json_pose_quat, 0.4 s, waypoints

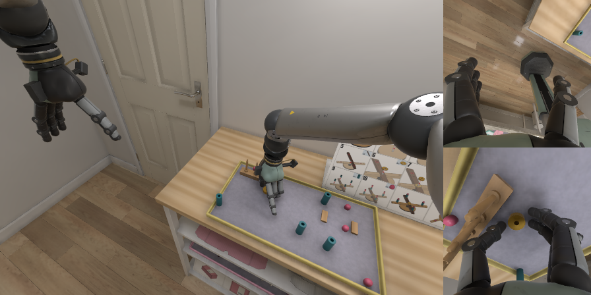R 623 -99 26, 0 0 -100, -91 -41 0, 38, tips 0 -29 145, 23 27 146, 0 27 146, -23 101 131. L 470 368 355, 0 0 -100, 0 -100 0, 126, tips 0 76 145, 23 -74 147, 0 -74 147, -23 -74 147. Base. Camera 140 11 614, 77 9 -64, 11 -99 0
{"right": {"position": [0.623, -0.099, 0.026], "rotation": [0.002, -0.840, 0.542, 0.001], "gripper": 0.038, "thumb": [0.000, -0.029, 0.145], "index": [0.023, 0.027, 0.146], "middle": [0.000, 0.027, 0.146], "ring": [-0.023, 0.101, 0.131]}, "left": {"position": [0.470, 0.368, 0.355], "rotation": [0.001, 1.000, 0.000, -0.001], "gripper": 0.126, "thumb": [0.000, 0.076, 0.145], "index": [0.023, -0.074, 0.147], "middle": [0.000, -0.074, 0.147], "ring": [-0.023, -0.074, 0.147]}, "base": [0.000, 0.000, 0.000]}

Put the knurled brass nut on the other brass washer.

{"right": {"position": [0.622, -0.099, 0.025], "gripper": 0.022, "thumb": [0.000, -0.017, 0.143], "index": [0.023, 0.018, 0.145], "middle": [0.000, 0.018, 0.145], "ring": [-0.023, 0.100, 0.132]}}
